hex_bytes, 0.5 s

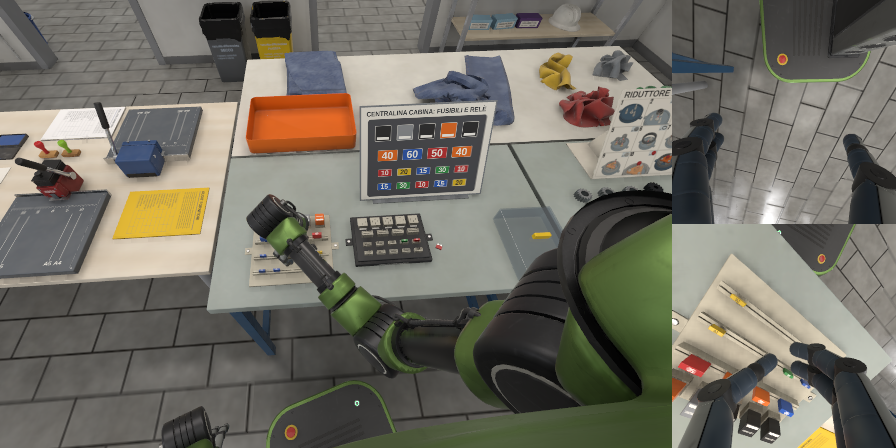R -124 774 412, -13 99 -10, -64 -16 -75, 13, tips 0 -16 145, 12 15 147, -12 14 147. L -271 935 -69, -4 100 3, 24 4 -97, 126, tips 0 75 145, 12 -74 147, -12 -74 147. Base. Head -21 56. Camera 1655, 0 83 56, 100 0 0

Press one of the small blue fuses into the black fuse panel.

710907A49800800800E518008008008008008008008008007FB7FF802800800800000800800800800800800800800800800800800800800
